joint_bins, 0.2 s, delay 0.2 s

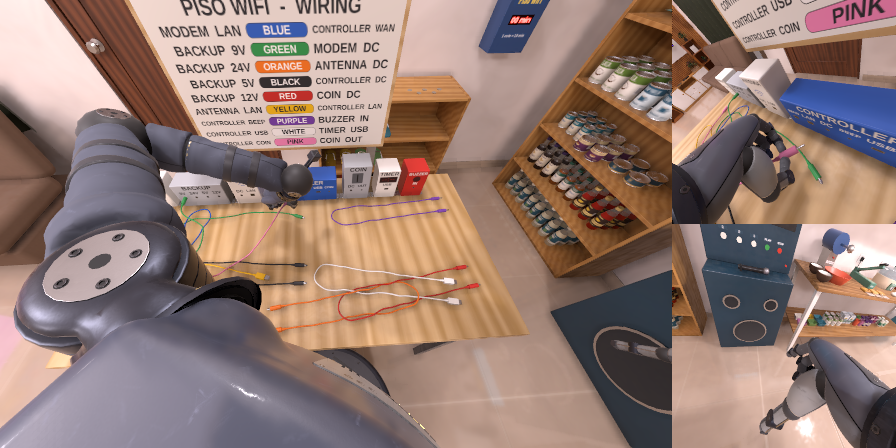R joints 95 78 -113 128 -138 92 -34, 451 -421 162, 34 3 -94, 10 -100 0, 72, tips 15 -12 123, 15 106 124, 6 43 74, -10 40 66, -21 39 60. L joints 82 72 -111 120 -134 95 -25, 413 427 80, 17 1 -99, 9 -100 0, 1, tips 17 -34 106, 19 -56 108, 7 -45 63, -10 -43 56, -22 -42 51. Torso joints 722. Base. Head 33 54. Camera 111 40 623, 49 32 -81, 55 -84 0

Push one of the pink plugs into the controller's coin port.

128 128 128 127 128 128 128 190 128 128 128 128 128 128 128 128 128 128 128 128 128 128 128 125 116 131 123 135 136 144 0 128 128 128 128 128 128 128 128 128 128 128 128 128 128 128 128 128 128 128 128 128
